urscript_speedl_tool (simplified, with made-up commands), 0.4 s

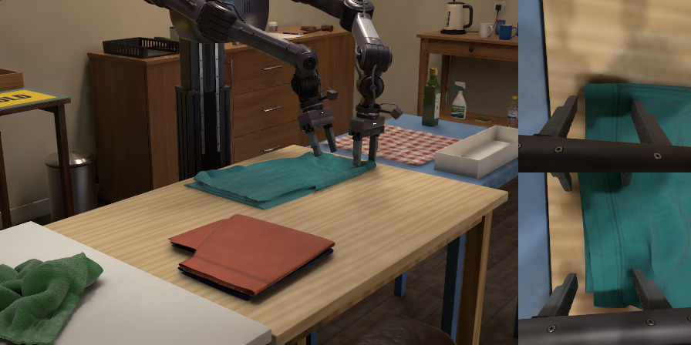R 192 553 1946, 28 91 -32, -66 -6 -75, 68. L 294 555 1857, -4 100 -4, -66 -5 -75, 67. Base. Camera 582, 0 30 95, 100 1 0

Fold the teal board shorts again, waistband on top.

right: speedl(in_tool([-0.001, 0.001, 0.005, 0.00, 0.00, 0.00]), a=5)
right: rq_move(97)
left: speedl(in_tool([0.000, 0.000, 0.009, 0.00, 0.00, 0.00]), a=5)
left: rq_move(100)
set_base([0.000, 0.000, 0.000])
